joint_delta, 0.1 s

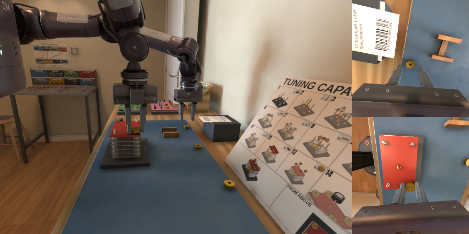R joints 113 22 -113 109 -70 16 85, 425 -55 963, 0 0 -100, 100 2 0, 24. L joints 97 6 -131 38 -68 35 37, 660 175 911, 0 -1 -100, -100 0 0, 40. Torso joints 730. Base. Camera 380 -562 1148, 29 91 -29, 96 -29 4

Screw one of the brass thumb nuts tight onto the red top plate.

R507504508507493502513514 L502503503505500496501500 B500500500
